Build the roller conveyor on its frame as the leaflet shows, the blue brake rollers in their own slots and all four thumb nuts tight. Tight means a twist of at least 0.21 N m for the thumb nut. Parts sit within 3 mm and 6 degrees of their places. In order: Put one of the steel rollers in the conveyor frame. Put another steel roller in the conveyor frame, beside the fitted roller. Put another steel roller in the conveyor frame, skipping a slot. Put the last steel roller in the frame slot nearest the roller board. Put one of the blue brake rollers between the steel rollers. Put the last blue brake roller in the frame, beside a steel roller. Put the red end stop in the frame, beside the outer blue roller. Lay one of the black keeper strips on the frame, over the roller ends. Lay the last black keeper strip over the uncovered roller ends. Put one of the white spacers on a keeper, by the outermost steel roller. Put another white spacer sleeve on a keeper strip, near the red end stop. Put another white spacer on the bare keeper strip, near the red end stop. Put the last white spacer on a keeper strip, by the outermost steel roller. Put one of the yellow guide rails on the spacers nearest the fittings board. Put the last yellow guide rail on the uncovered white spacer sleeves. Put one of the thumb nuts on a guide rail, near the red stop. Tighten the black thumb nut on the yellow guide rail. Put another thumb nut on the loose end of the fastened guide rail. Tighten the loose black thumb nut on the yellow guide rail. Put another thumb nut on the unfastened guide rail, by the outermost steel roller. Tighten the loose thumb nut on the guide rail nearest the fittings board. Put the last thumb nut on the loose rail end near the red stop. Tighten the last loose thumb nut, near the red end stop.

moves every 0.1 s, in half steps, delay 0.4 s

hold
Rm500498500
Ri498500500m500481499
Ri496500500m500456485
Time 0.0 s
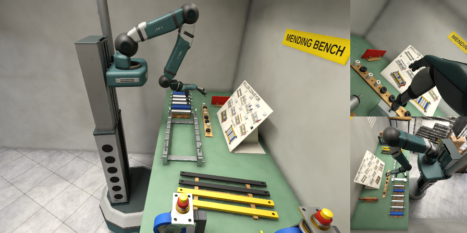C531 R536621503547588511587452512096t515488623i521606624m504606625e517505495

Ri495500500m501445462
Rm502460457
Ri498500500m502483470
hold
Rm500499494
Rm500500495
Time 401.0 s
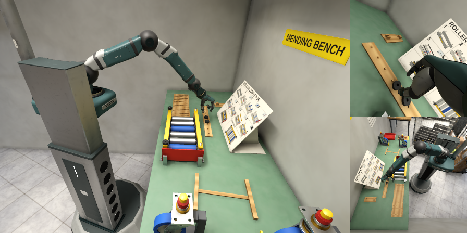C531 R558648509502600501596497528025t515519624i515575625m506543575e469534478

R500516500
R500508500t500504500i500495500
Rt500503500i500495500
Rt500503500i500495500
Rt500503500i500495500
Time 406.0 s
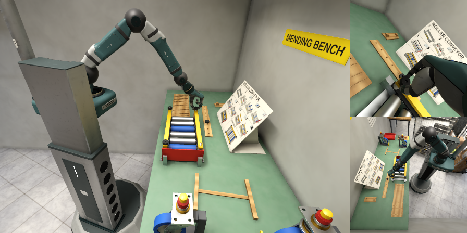C531 R538634496502600501597498523014t515526624i515564626m507545563e456513471

Rt500499500i500501500
R499504501t500496500i500502500
R496504510500498500500t500494500i500504500
R494502520499494499500t500493500i500509499m500499505
R494500525499494499500t500497500m500498507
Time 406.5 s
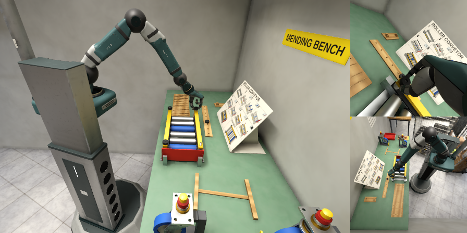C531 R537634496503600502597497523014t515526624i515565626m507545563e456513471

R490500524500494500500i500504500m500499509
R477500511
R466500494m499501504
R482500476500504500500
R508500462500508500500
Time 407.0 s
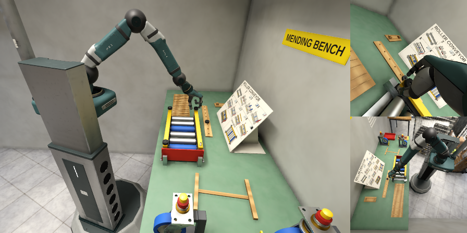C531 R536635499503600501596496526025t515519624i515574625m507543568e456513473

R514500451500510500500m500500501
R510500444500510500500i498496499
R535500467i499493499
R565500499i500493499
R549502528499498501500i500498500
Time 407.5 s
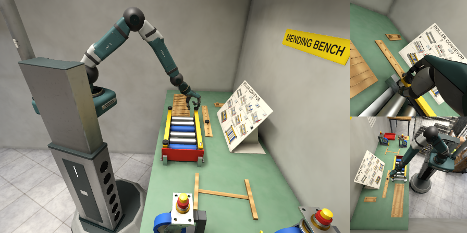C531 R533635496504600501597496524027t515519624i516579626m506544574e455511472

R507500543500492500500i500501500
R487496551500490500500i500501500
R486498552501490499500t507503500
R462500530t508507500
R436500494t506509500
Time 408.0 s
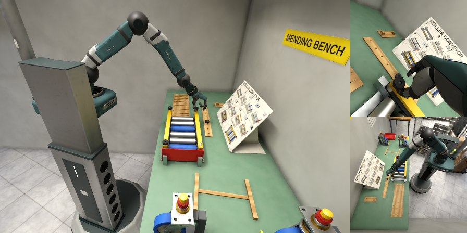C531 R543635493503600501598497521024t514519624i515573625m506543574e458515470

R454498469500504500500t501503500
R495498457500508500500t499500500
R514502451499510501500
R511502442500512503500
R533500465t499499500i499493500
